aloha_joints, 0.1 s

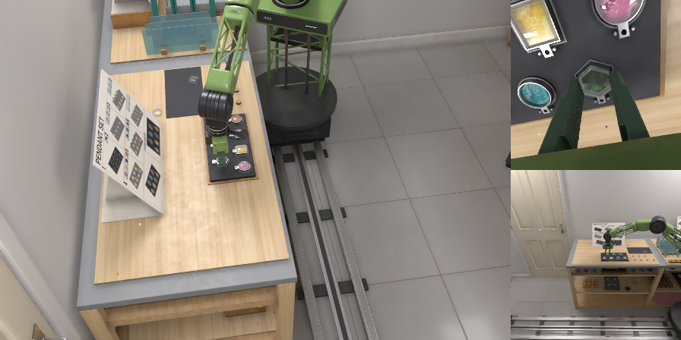R joints -7 58 60 0 62 68, 1089 117 32, 0 0 -100, 87 48 0, 31. Torso joints 603. Base. Camera 2161 704 1359, -61 -26 -75, -37 93 -3
[-0.114, 1.010, 1.055, -0.002, 1.078, 1.179, 0.30, 0.603, 0.000, 0.000, 0.000]

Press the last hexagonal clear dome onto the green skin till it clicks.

[-0.114, 1.008, 1.058, -0.003, 1.075, 1.180, 0.45, 0.603, 0.000, 0.000, 0.000]
